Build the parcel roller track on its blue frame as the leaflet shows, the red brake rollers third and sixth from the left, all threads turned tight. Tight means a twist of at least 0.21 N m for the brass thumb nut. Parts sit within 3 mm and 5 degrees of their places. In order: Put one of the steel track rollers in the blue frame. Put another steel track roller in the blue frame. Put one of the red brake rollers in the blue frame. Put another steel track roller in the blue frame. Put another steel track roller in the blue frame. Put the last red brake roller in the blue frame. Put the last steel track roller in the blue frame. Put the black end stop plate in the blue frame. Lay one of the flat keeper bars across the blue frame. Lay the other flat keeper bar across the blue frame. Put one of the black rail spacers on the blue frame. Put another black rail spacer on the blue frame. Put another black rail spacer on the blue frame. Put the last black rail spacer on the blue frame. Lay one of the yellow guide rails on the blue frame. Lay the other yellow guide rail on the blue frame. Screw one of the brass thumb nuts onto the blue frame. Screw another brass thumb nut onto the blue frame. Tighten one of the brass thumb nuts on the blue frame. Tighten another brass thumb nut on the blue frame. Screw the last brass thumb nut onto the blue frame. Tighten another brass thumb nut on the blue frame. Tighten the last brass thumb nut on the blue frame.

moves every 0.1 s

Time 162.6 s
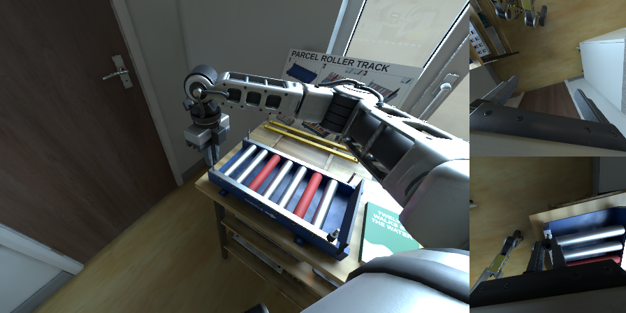C543 R486588338500600500558500582015e556542328 L396529270500600500408500460110e384498203 E477544

R499497500
hold
R498500500
R499503500
R499505500
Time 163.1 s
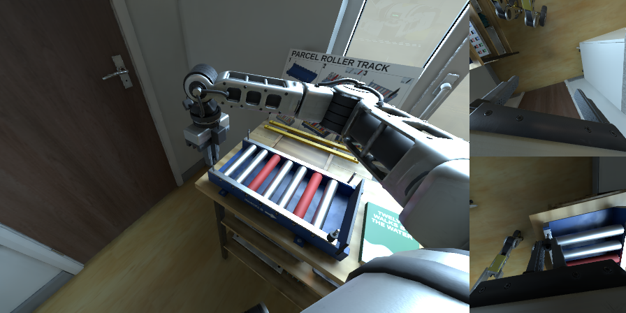C543 R485588338500600500558500582015e556542328 L396529270500600500408500460110e384498203 E477544

R499504500
R499504500
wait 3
R499502500
R499500500
R499495500
R499490500
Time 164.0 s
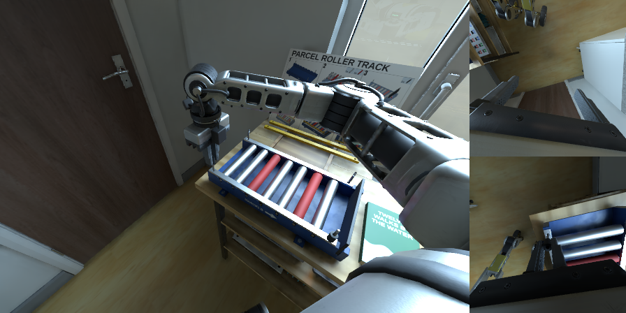C543 R486587338500600500558500582015e556541327 L396529270500600500408500460110e384498203 E477544

R499488500
R499489500
R500493501
R501496501
hold
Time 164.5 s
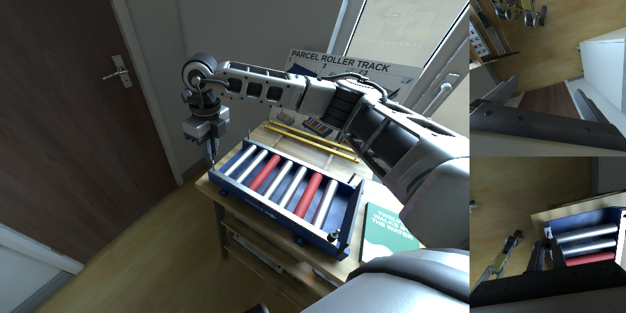C543 R485583338500600500558500582015e556539328 L396529270500600500408500460110e384498203 E477544

hold
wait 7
R500501500
R500503500
R501505500
R501507500
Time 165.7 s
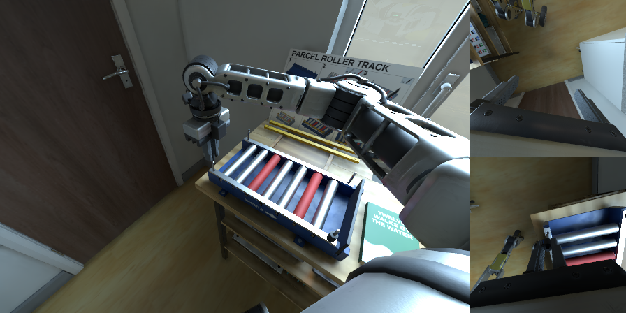C543 R486584338500600500558500582015e556540328 L396529270500600500408500460110e384498203 E477544

R500509500
R500509500
R500508501
R500507501
R500505501
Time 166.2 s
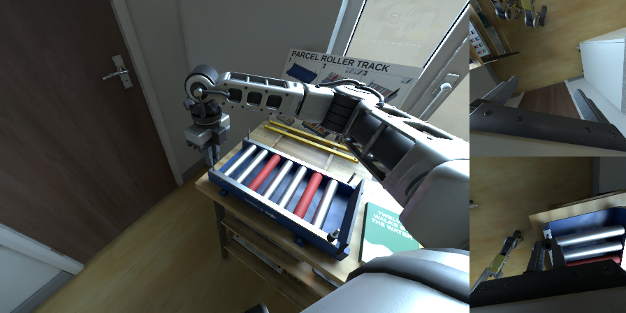C543 R486588338500600500558500582015e557542328 L396529270500600500408500460110e384498203 E477544

R500504501
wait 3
R500503500
R500501500
R500499500
R500497500
hold
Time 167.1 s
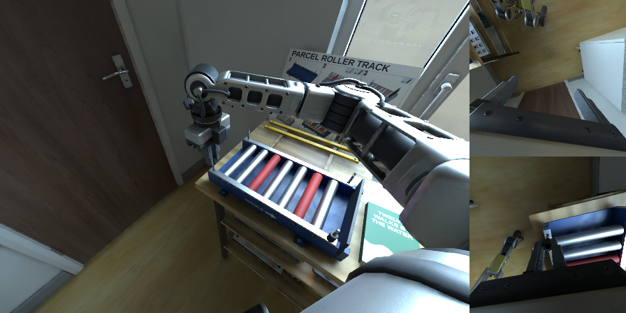C543 R486587338500600500558500582015e557541327 L396529270500600500408500460110e384498203 E477544

R500500499
R500503499
R500505499
R500504500
R500502500
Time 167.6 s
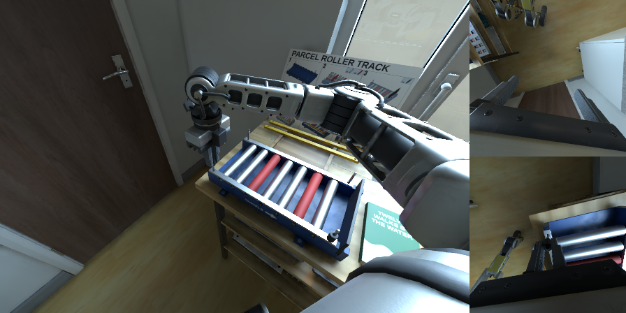C543 R486589338500600500558500582015e557542327 L396529270500600500408500460110e384498203 E477544

R500501500
hold
hold
R500502500
R500505500
R500509500
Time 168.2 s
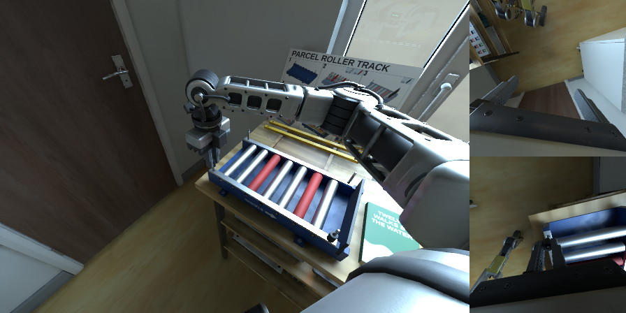C543 R486591338500600500558500582015e557543327 L396529270500600500408500460110e384498203 E477544

R500511500
R500511500
R500510500
R500507500
R500504500
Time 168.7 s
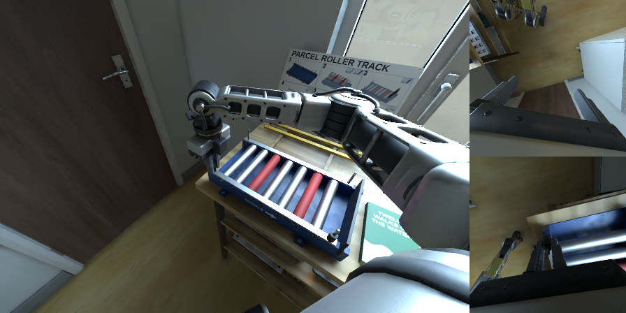C543 R486596338500600500558500582015e557545327 L396529270500600500408500460110e384498203 E477544

R500502500
R500501500500500500513
hold
hold
hold
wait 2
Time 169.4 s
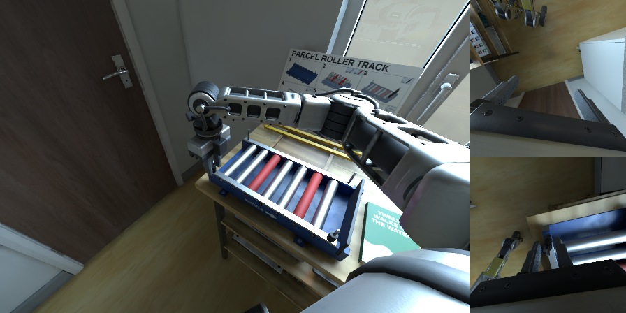C543 R486596338500600500558500582028e557545327 L396529270500600500408500460110e384498203 E477544

R500495500
R501489500
R503480500
R508473499
R519474497
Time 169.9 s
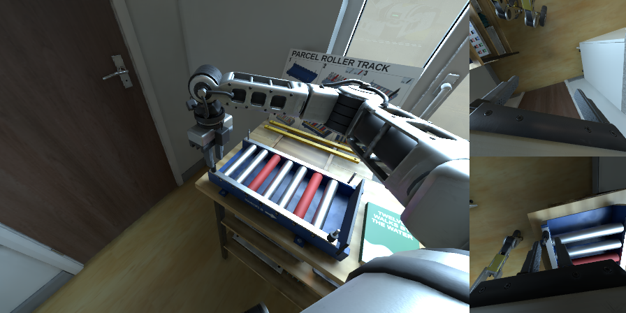C543 R489587338500600500558500582028e559542327 L396529270500600500408500460110e384498203 E477544

R532480495
R543488493e541492493
R550496493e548493488
R553500492
R553501492
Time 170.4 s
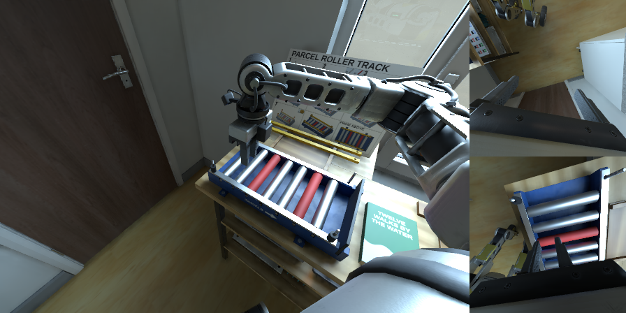C543 R514582334500600500558500581028e582538322 L396529270500600500408500460110e384498203 E477544

R553500492
R553500493
R554500493
R554500492
R553500492
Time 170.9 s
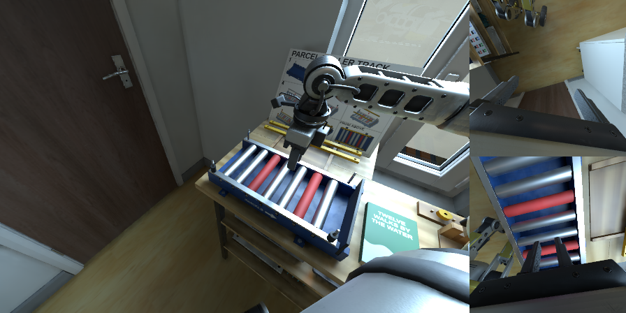C543 R544582330500600500558500582028e608535304 L396529270500600500408500460110e384498203 E477544

R553500493
R553500492
R553500491
R552500489
R552500488
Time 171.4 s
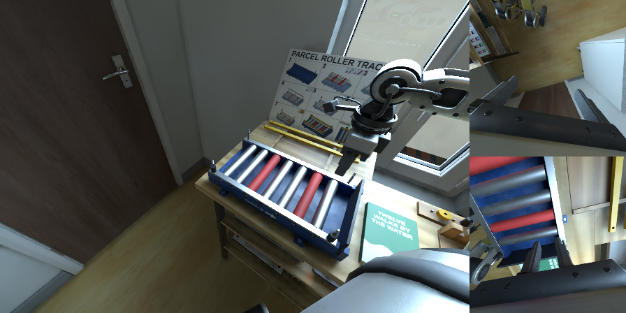C543 R573582326500600500558500582028e623527278 L396529270500600500408500460110e384498203 E477544

R552500486e511488450
R551500484e507492452
R551500484
R552500484
R551500484
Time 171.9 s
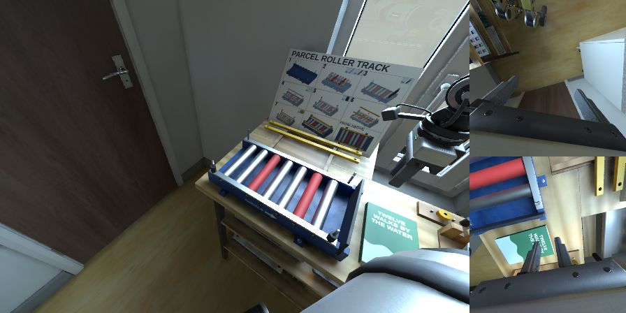C543 R601582317500600500558500582028e627521252 L396529270500600500408500460110e384498203 E477544

R551500484
R551500484e496498473
R551500484e496500476
R551500483e496500480
R551500483500501500503e497501486
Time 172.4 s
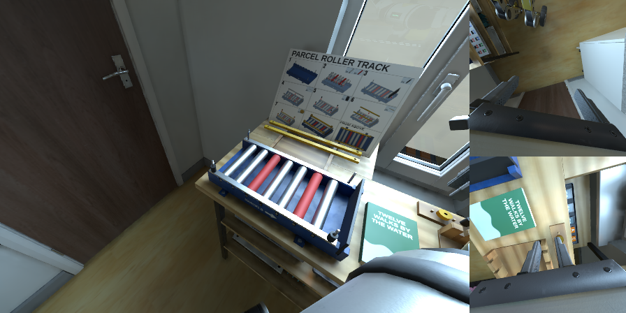C543 R630582308500600500558500581028e625519238 L396529270500600500408500460110e384498203 E477544

R550501484e498502491
R547502486e499502495
R538506489e500503499
R528511491e501505501
R516516496
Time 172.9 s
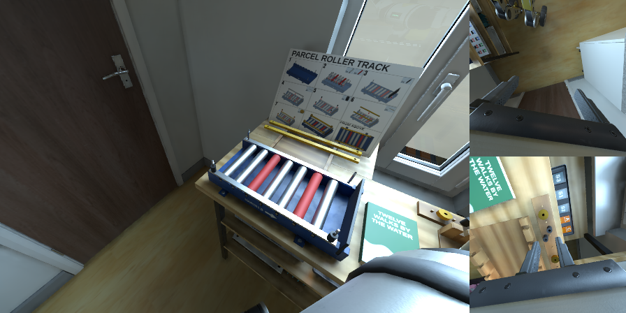C543 R651586302499600500559500581031e625521235 L396529270500600500408500460110e384498203 E477544

R507520498
R504520499
R503517500
R501512500
R500507500
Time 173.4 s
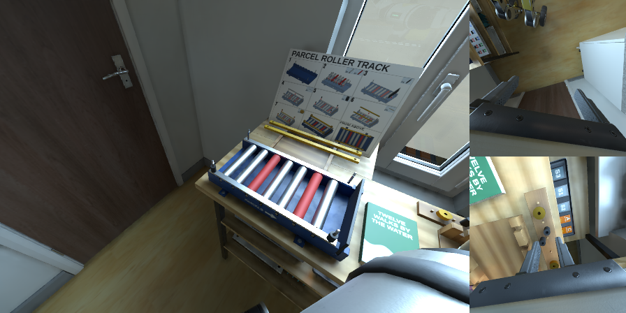C543 R652595302500600500559500581031e625523237 L396529270500600500408500460110e384498203 E477544

R500503500
hold
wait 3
R500502500500502500500
R499503501500506500497
R498505502500511500500
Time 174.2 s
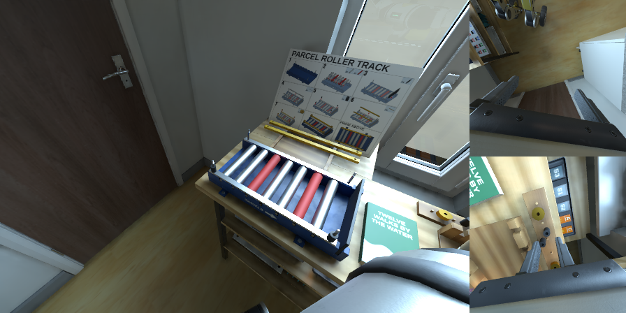C543 R652596302500600500562500579030e625524237 L396529270500600500408500460110e384498203 E477544

R497507502500515500495
R497509502500517500500e501505502
R497510502500517500500
R497511502500514500500
R498512502500511500500
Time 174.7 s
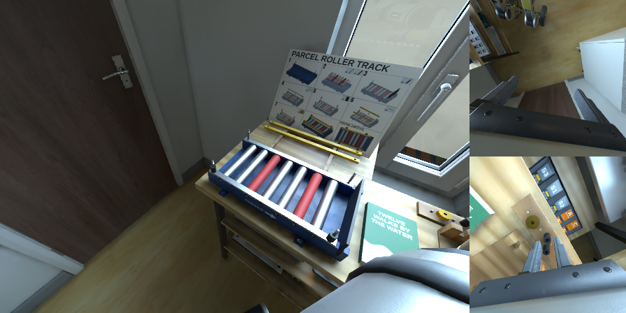C543 R651601303500600500582500557025e626525239 L396529270500600500408500460110e384498203 E477544

R499513501500506500500
R500512500500502500500
R500509500
hold
R500502500
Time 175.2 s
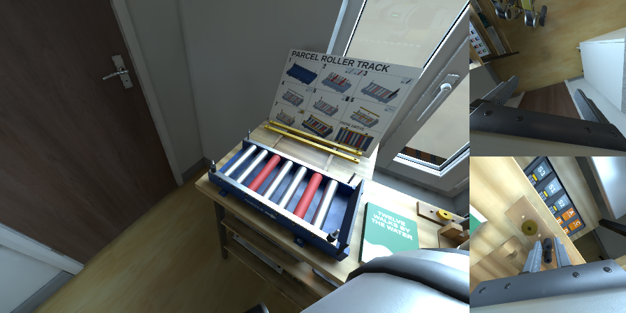C543 R650607303500600500585500552025e626526240 L396529270500600500408500460110e384498203 E477544

R500501500500500500475
hold
hold
hold
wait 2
R500495500
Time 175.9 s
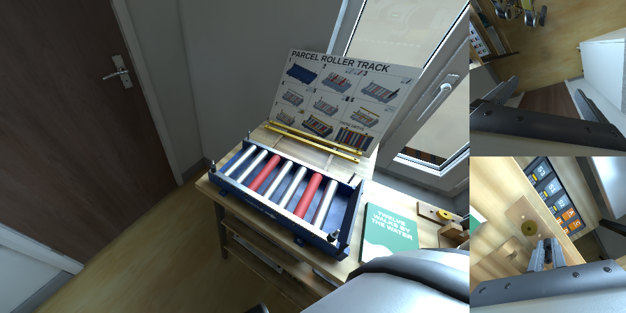C543 R650607303500600500585500552014e626526240 L396529270500600500408500460110e384498203 E477544

R499487500
R498475501
R497464502e497492491
R495457502e497490492
R491455504e498490496
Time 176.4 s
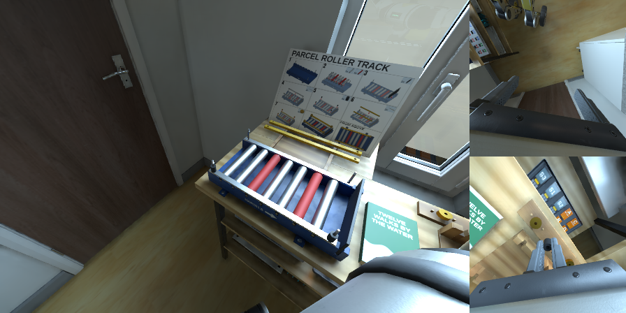C543 R649591304500600500585500552014e625522237 L396529270500600500408500460110e384498203 E477544

R482464509500499500500
R473476515500498500500
R463488521500497500500
R457497525500496500500
R454501526500496500500e504502522
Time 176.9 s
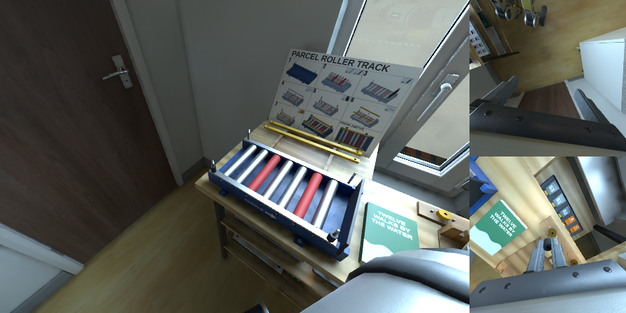C543 R632580313501600500583499556014e625518241 L396529270500600500408500460110e384498203 E477544

R454500526500496501500e504504526
R454500526500496501500e504506527
R453500526500496500500
R453500526500496500500
R454501525500496500500
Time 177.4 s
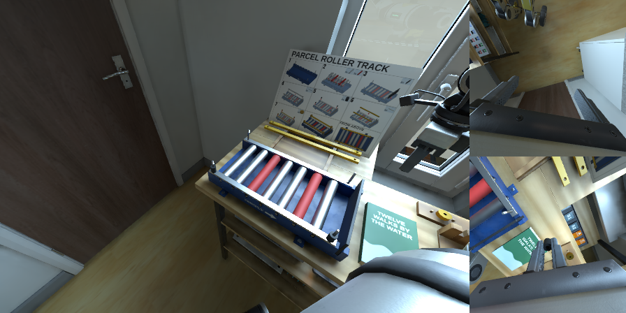C543 R607580327500600500578500562014e627521258 L396529270500600500408500460110e384498203 E477544

R454500526500496501500
R454500526500495501500
R454500526500495500500
R454500526500496500500
R453500526501496500500
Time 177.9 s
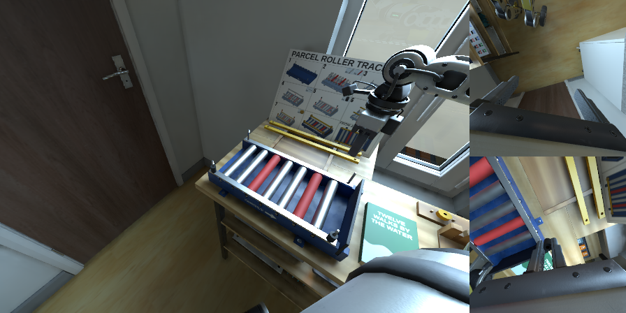C543 R581580341500600499573500568014e622528282 L396529270500600500408500460110e384498203 E477544

R454500525501496500500
R454500525500496500500
R454500526500496500500
R453500526500496500500e468509539
R454500526501496500500
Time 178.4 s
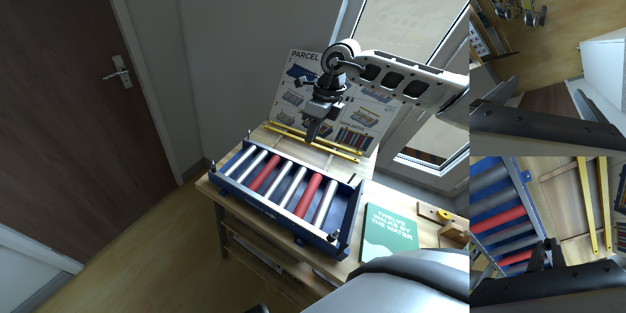C543 R555580355500600499567500574014e606535306 L396529270500600500408500460110e384498203 E477544

R454500526501496500500
R454500525500496501500
R454500525500496501500
R454500525501496500500
R456502525501496500500
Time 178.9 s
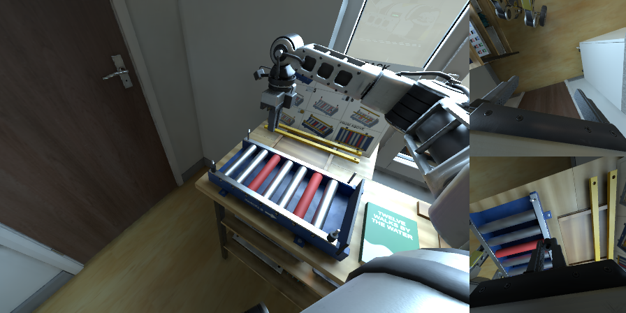C543 R529579368500600499562500579014e583537322 L396529270500600500408500460110e384498203 E477544

R459503523501496500500
R469506518501497500500
R479508512
R489507507
R496505503
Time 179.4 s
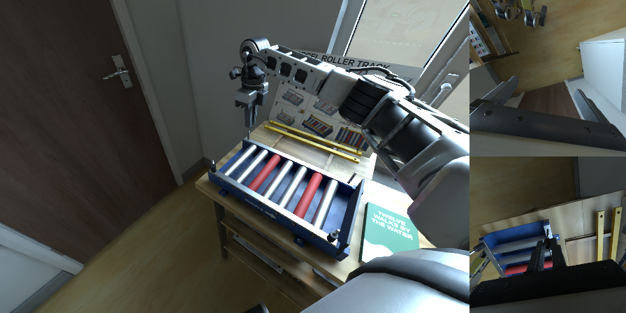C543 R514582377500600500558500581014e565537327 L396529270500600500408500460110e384498203 E477544

R499503501
hold
hold
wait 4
R500501500
R500502501
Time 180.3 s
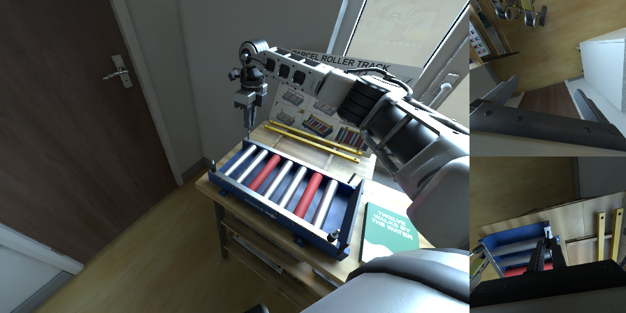C543 R514583377500600500558500581014e565538327 L396529270500600500408500460110e384498203 E477544

R500505501
R500507500
R500508500
R501509500
R500509500
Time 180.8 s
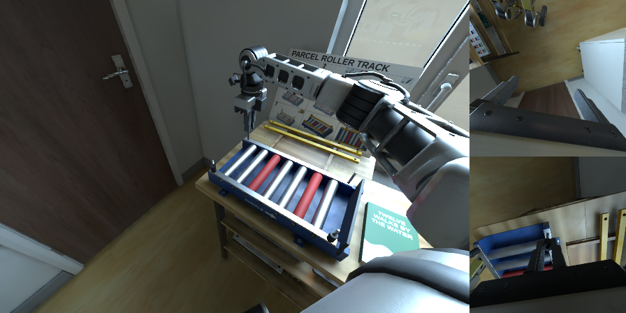C543 R514588377500600500558500581014e565539327 L396529270500600500408500460110e384498203 E477544

R500507500
R500504500
R500502500
R500501500
hold
hold
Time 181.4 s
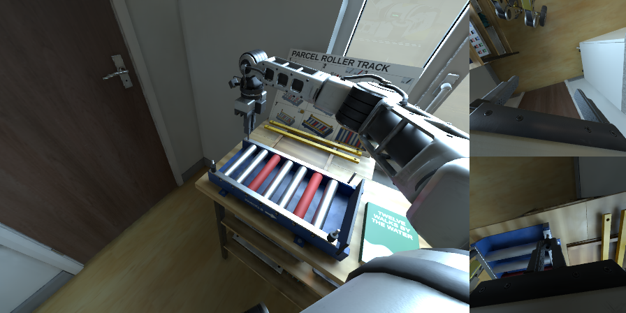C543 R514589377500600500558500581014e565540327 L396529270500600500408500460110e384498203 E477544

R500503500
R500505500
R500508500
R500511500
R500512500
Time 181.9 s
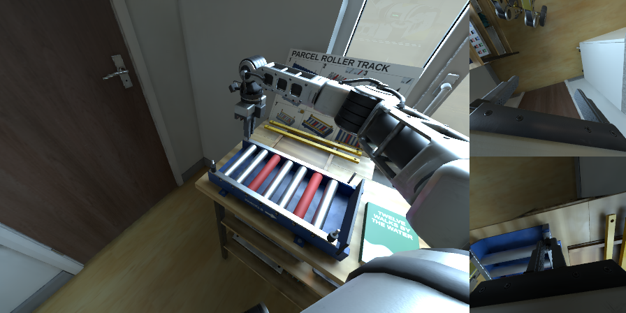C543 R514593377500600500558500581014e565542327 L396529270500600500408500460110e384498203 E477544

R500510500
R500507499
R500504500
hold
R500501500500500500514
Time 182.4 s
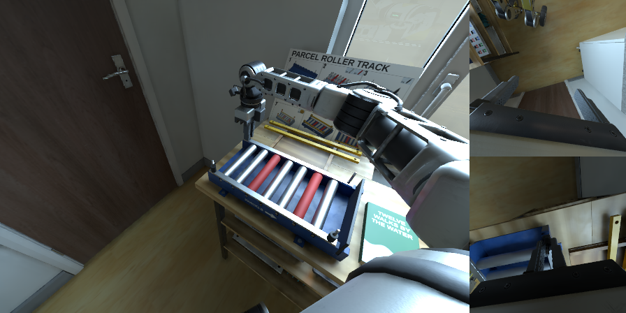C543 R514596377500600500558500581014e565543326 L396529270500600500408500460110e384498203 E477544

hold
hold
hold
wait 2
R500495500
R500489500
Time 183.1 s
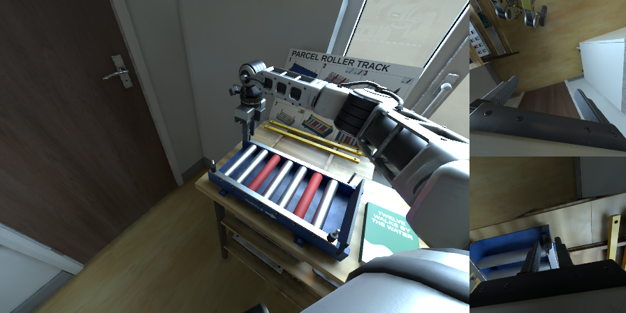C543 R514595377500600500558500581028e565543326 L396529270500600500408500460110e384498203 E477544

R502481499
R506475496
R515474491
R525478485
R535487480
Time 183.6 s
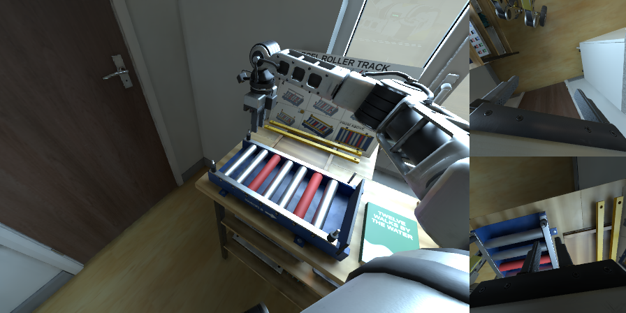C543 R522583372500600501558499581028e573538325 L396529270500600500408500460110e384498203 E477544

R541495476
R544499473
R544500473
R545501473
R545501473
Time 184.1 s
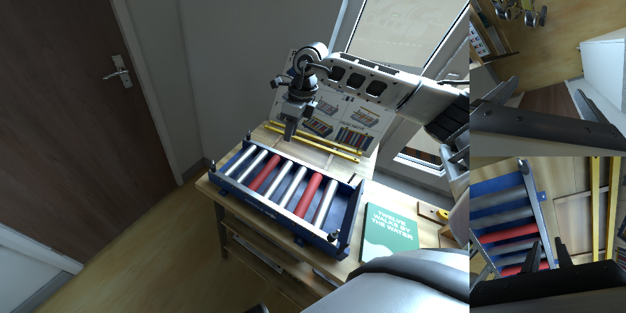C543 R547582358500600501558499581028e598537313 L396529270500600500408500460110e384498203 E477544

R545501473
R545500473
R545500473
R544500474
R544500473
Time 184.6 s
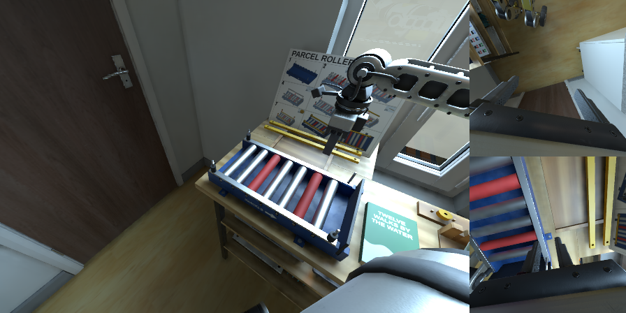C543 R571582344500600501558499581028e617531291 L396529270500600500408500460110e384498203 E477544

R545500473
R545500473
R544500473e512485455
R544500473e509487454
R545500474e505488457
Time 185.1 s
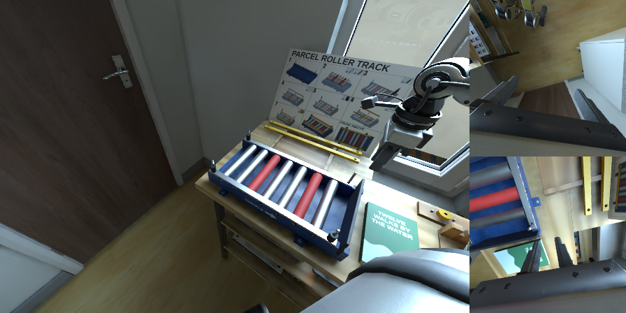C543 R596582329500600500558500581028e626522266 L396529270500600500408500460110e384498203 E477544

R545500474e502489459
R544500473e499491462
R545500473e497492464
R545500473e496494468
R544500474e496498471
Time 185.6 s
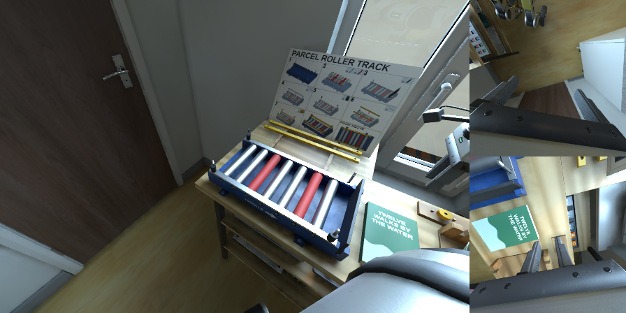C543 R621582314500600500558500581028e626517245 L396529270500600500408500460110e384498203 E477544

R545500474
R545500473
R544500473
R543500474
R540502476e497503489
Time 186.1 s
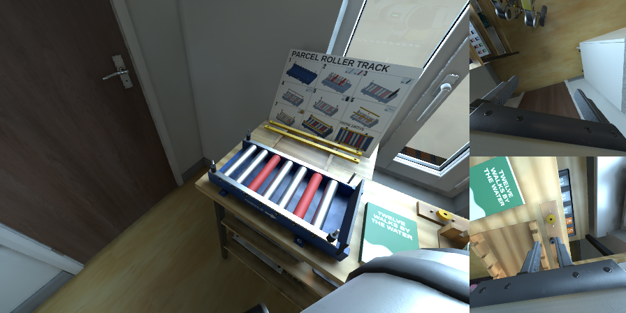C543 R646583300500600500558500581028e623517233 L396529270500600500408500460110e384498203 E477544

R531507481e499507493
R522512487
R513516493
R506519497
R503519499
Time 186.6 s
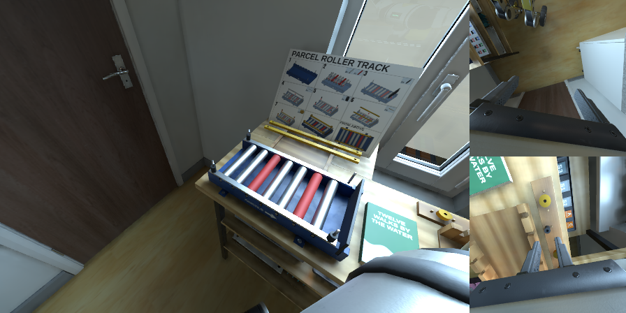C543 R654591295500600500558500581028e623520232 L396529270500600500408500460110e384498203 E477544

R502517499
R501512499
R500506500
R500502500
R500501500
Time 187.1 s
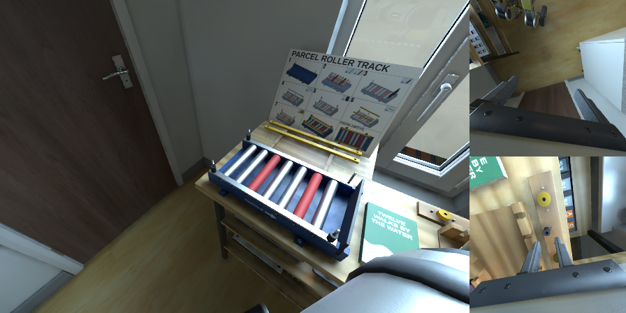C543 R655595295500600500558500581028e624522232 L396529270500600500408500460110e384498203 E477544

hold
hold
R500500500
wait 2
R499503501
R498506501500500500497
R497510502
R496514503
